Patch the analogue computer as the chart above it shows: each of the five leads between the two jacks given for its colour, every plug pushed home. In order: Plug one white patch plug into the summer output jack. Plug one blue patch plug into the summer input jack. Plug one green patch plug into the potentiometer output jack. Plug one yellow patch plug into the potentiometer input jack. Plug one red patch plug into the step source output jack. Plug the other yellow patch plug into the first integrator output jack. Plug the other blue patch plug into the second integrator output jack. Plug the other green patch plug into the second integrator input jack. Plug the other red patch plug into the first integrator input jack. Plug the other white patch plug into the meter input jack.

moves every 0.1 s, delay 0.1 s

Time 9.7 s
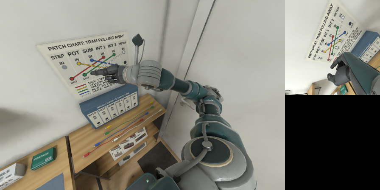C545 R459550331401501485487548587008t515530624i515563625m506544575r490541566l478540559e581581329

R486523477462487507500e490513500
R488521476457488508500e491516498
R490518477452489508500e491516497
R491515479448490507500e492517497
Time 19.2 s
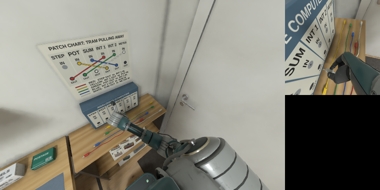C545 R456664350439575525573542553001t516534625i516557626m506545563r490543556l478541551e540634291

R497504508499502499500
R496504507
R497503506
R497501507
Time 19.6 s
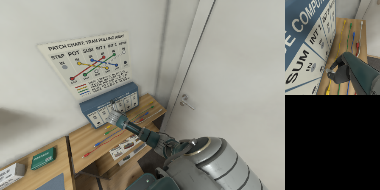C545 R454665354440576525575542551001t516534625i516557626m506545563r490543556l478541551e537633292

R497502506
R498502504
R499502503
Rt502510497i502490497
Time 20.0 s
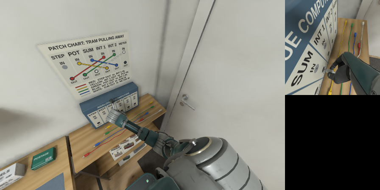C545 R454665355440576525575542551001t516535625i516557626m506545563r490543556l478541551e536633293

Rt502512496i502488496
Rt502514495i502487495
Rt502515495i502485494
Rt503520492i504479491
